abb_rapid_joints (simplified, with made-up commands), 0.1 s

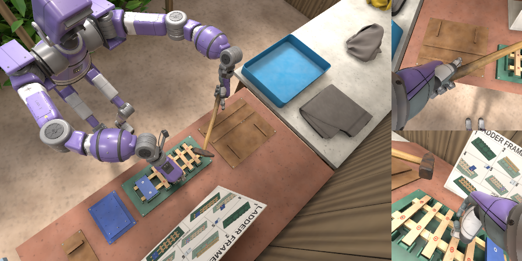R joints 126 18 -90 59 66 -60 54, 740 -56 851, 1 14 -99, 100 -7 0, 4, tips 17 33 107, 18 61 108, 7 44 74, -10 40 66. L joints 134 42 -93 47 108 -90 40, 629 291 904, -44 -54 -72, -72 -28 64, 0, tips 64 -96 79, 22 -38 63, 5 -41 52, -12 -41 47. Torso joints 274. Base. Camera 902 -226 1770, -23 37 -90, 75 65 8
T_ROB_R: MoveAbsJ [125.7,17.6,-89.6,59.0,66.2,-60.2,54.2], v10, fine, tool0;
T_ROB_R: g_MoveTo 3.9;
T_ROB_R: Set_thumb [17.3,33.3,106.6];
T_ROB_R: Set_index [18.4,60.8,107.7];
T_ROB_R: Set_middle [6.7,43.7,74.1];
T_ROB_R: Set_ring [-10.1,40.2,65.7];
T_ROB_L: MoveAbsJ [134.1,41.6,-93.0,47.2,107.6,-89.6,40.1], v10, fine, tool0;
T_ROB_L: g_MoveTo 0.0;
T_ROB_L: Set_thumb [63.8,-96.4,78.7];
T_ROB_L: Set_index [22.3,-38.2,62.8];
T_ROB_L: Set_middle [5.5,-41.2,52.4];
T_ROB_L: Set_ring [-12.1,-40.8,47.2];
Set_torso [273.9];
Set_base [0.0,0.0,0.0];

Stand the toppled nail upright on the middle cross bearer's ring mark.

T_ROB_R: MoveAbsJ [124.5,17.9,-89.6,59.3,65.4,-58.9,54.4], v80, fine, tool0;
T_ROB_R: g_MoveTo 4.1;
T_ROB_R: Set_thumb [17.3,33.1,106.7];
T_ROB_R: Set_index [18.4,60.5,107.6];
T_ROB_R: Set_middle [6.7,43.7,74.3];
T_ROB_R: Set_ring [-10.2,40.2,65.8];
T_ROB_L: MoveAbsJ [133.9,42.2,-92.6,47.7,108.1,-89.0,39.9], v30, fine, tool0;
T_ROB_L: Set_thumb [64.0,-95.6,79.8];
T_ROB_L: Set_index [22.4,-39.3,58.5];
T_ROB_L: Set_middle [5.1,-44.7,52.2];
T_ROB_L: Set_ring [-12.2,-42.1,46.3];
Set_base [0.1,0.0,0.0];
